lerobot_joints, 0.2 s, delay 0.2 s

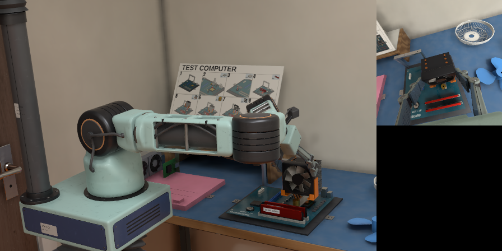R joints 93 88 84 123 63 -50 41, 546 -215 131, 65 0 -76, 0 -100 1, 91. Torso joints 394. Base. Camera -940 -894 726, 79 55 -27, 55 -83 -8
{"j1.pos": 92.7, "j2.pos": 87.9, "j3.pos": 83.9, "j4.pos": 123.3, "j5.pos": 62.7, "j6.pos": -50.3, "j7.pos": 40.7, "grip.pos": 66, "t1.pos": 394.2, "forward.pos": 0.0, "left.pos": 0.0, "turn_left.pos": 0.0}

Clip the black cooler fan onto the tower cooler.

{"j1.pos": 92.7, "j2.pos": 88.4, "j3.pos": 83.1, "j4.pos": 123.1, "j5.pos": 61.9, "j6.pos": -49.8, "j7.pos": 41.0, "grip.pos": 60, "t1.pos": 391.6, "forward.pos": -0.1, "left.pos": 0.0, "turn_left.pos": 0.0}
